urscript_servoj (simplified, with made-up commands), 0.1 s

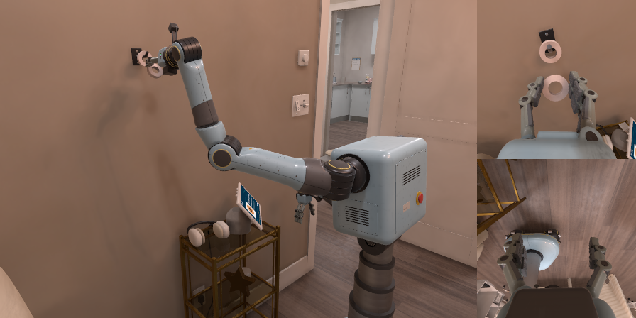R joints 29 0 86 0 -115 0, 496 -241 641, -11 0 -99, 0 -100 0, 104. L joints 106 38 70 -139 96 -26, 596 512 1437, 98 -10 -19, -14 -96 -23, 45. Torso joints 303. Camera -445 1075 1451, 71 -64 -29, -67 -74 -1
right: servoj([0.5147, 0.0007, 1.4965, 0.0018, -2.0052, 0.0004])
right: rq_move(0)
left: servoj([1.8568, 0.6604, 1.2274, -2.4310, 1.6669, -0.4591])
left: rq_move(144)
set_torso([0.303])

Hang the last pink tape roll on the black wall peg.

left: servoj([1.9115, 0.6417, 1.1554, -2.4443, 1.5871, -0.4946])
left: rq_move(172)
